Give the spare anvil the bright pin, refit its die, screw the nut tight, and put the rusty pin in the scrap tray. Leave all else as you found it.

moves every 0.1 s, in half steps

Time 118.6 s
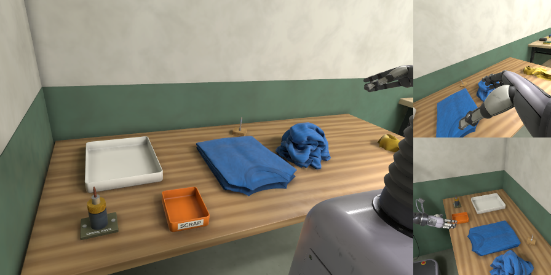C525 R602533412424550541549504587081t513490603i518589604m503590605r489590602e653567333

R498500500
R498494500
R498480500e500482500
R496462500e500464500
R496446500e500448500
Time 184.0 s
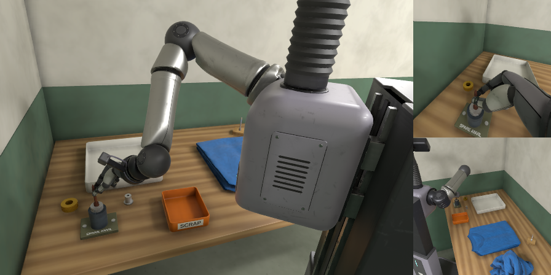C525 R438601383436574478467500594000t513531604i514545605m505537554r492535548e487515417

R508442505500504498500t501505499i501495499r500501499
R519442517500514496500t501503499i501497499m500500501r500501500
R536450537503528492500m500500503r500500501
R552466556503542488500r500500502
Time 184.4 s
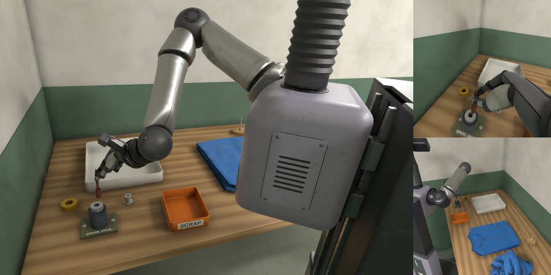C525 R441592386436575483475500597000t513530604i514545606m505537554r492535548e493508419

R565478571503552484500
R573490577501558482500
R576498582499562482500t500505499i500495499m500499501e529502538
R576506584499564482500t501506498i501494498m500499500
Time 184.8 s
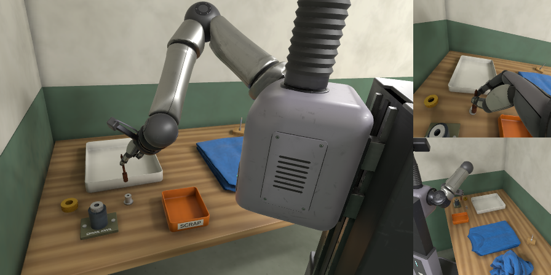C525 R454589400442581504508501600000t513530604i514545606m505537556r492535550e498505424

R576512586497564482500i501493497m500500499
R574516585495564482500t501507498i501492497m500501498r500500499
R574520585493562483500r500500498
R572526583493562483500t501508498m500500498
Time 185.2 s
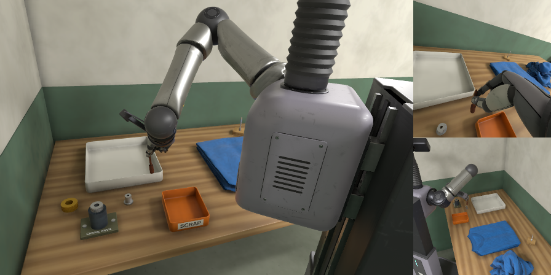C525 R468592416457588522546501589000t513531604i514544605m505538555r492535549e505507433

R572532583491560485500t501507498i501494498
R572536581491560485500t501504499i501497499
R570540581489558487500t500503499m500500502r500500501
R565546575489554489500r500500502e557542550
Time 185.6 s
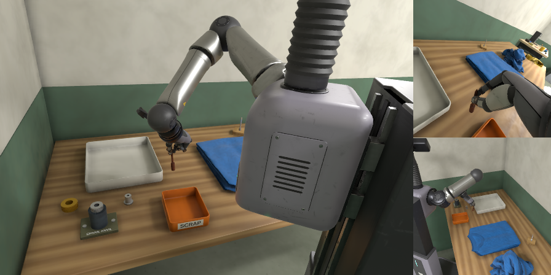C525 R481599432475592529575500566000t513531604i514545606m505537554r492535548e514512443

R558552566489548491500m500500503
R545560551492538493500
R528564534496524498500
R510562523498512500500
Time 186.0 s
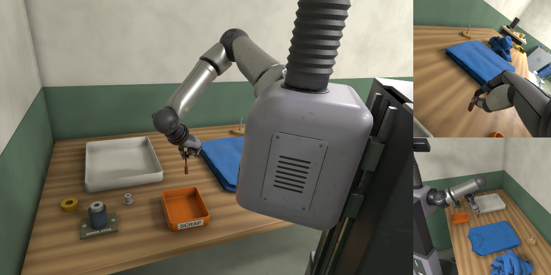C525 R490609442486595528589500545000t513531604i514545606m505537557r492535550e520520449

R497552520t501504499i500496499r500499501
R490542523
R486534527
R486532527t500502500i501497499
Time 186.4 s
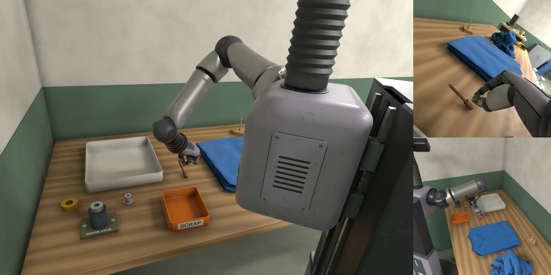C525 R489618447486595528590500543000t514533604i514543605m505537557r492534550e517524449

R486534525t500503499i501496498
R488536521t500504499i501495498
R491538517t500505498i501494498m500500499r500501499
R493534512t500505498m500500498r500501498
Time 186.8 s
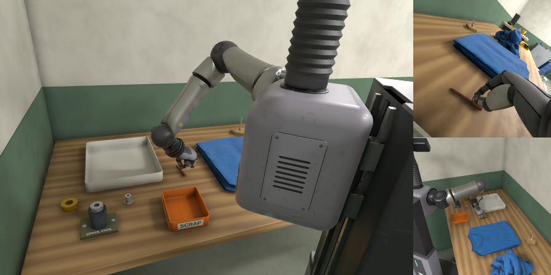C525 R487625451486595528590500543000t513533604i515542605m505537557r492535550e514528448

R496526506t500506498i501493497
R498516502t500502500i500497499
Rr500500501
Rt500504499i501494498m500500501
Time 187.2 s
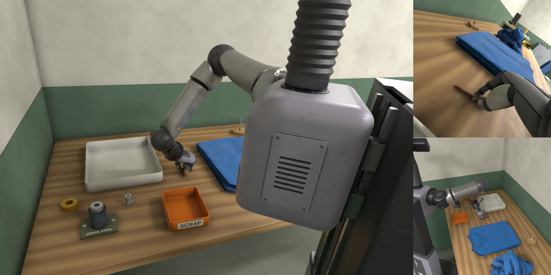C525 R486628452486595528590501543000t514535603i515542605m505537555r492535549e513530448

hold
hold
R502494500i500494498r500500499
R502480502t499503499m500500499
R506456506t499504499
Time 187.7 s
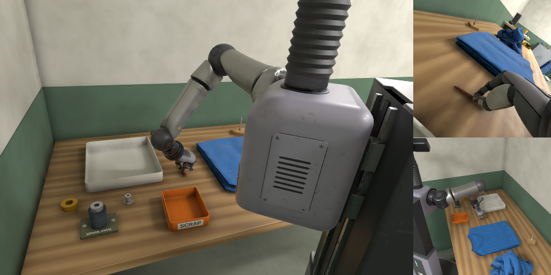C525 R486627452486595528590501543000t513534603i514541605m505537556r492535549e514529448

R513434513502500500500
R528420532506500502500t500501499i500499499m500499502r500499502
R542416553510500503500t501495500i499509501m500500505r500499504
R557420574512500505500t500490501i498515501m500500505r500498506e622478527
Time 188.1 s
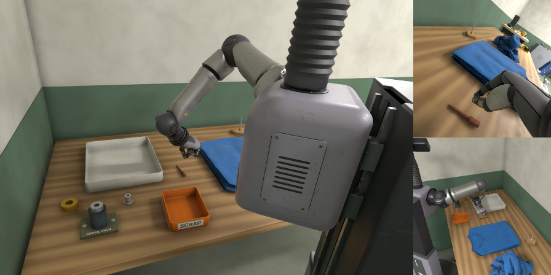C525 R490614458485594531590501544000t512531604i514542605m505537557r492535551e525522451

R568426585514498505500t500491501i498517501m500500505r500499505
R572438589514498505500i499511499e639502514
R570450587514498505500t500497500i500504499e601470493
R572458589516498507500e550420469
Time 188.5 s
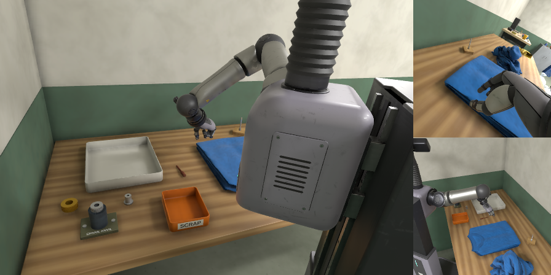C525 R502603474481591537589501545011t512523605i513557605m505537562r492533555e549520454

R575460598518498507500e507384450
R583464606518500507500e480386444
R585472608518500507500e460410447
R586484610516498507500e445442460
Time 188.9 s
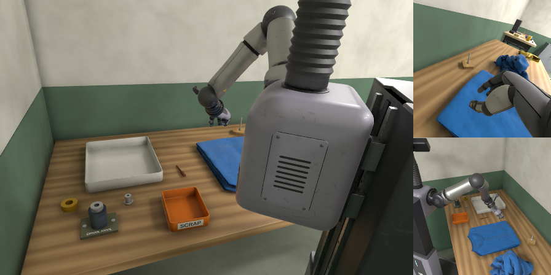C525 R516597493476586546589501546012t512522605i513556605m505537562r492533556e547501445

R585494608516498507500e437472478
R583504608516498507500e442504498
R581516606516498507500e461530517
R581528604516498507500e497554536
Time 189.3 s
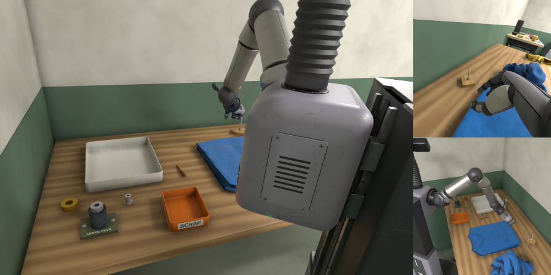C525 R531597513471580553588500547012t512522605i513556605m505537562r492533556e538500443

R581538602516498507500
R577546598516498507500
R572552589514498507500
R555548570512498507500
